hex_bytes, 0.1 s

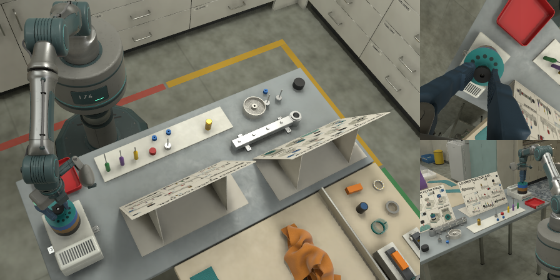R -336 1264 477, 1 100 -1, 65 0 76, 30. Base. Camera 1444, 8 86 50, 100 -9 0

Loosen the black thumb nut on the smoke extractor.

82B7FD800814800526FFF800800800
